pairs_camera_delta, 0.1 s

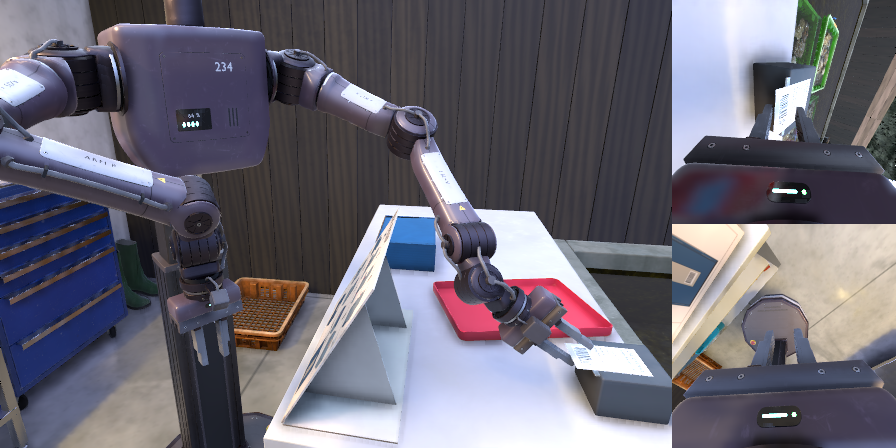R -216 227 766, 4 94 33, -78 24 -58, 28. L 423 222 764, 83 56 1, 52 -77 -38, 33. Base. Camera 1342, -2 -95 -31

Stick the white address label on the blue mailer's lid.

R: position x=+0 y=+0 z=+0 rotation rx=-0.1 ry=+0.0 rz=+0.0 grip=+1 | L: position x=+4 y=+2 z=+0 rotation rx=-0.1 ry=+0.0 rz=+0.0 | base forward=+0 left=+0 turn_left=+0.0
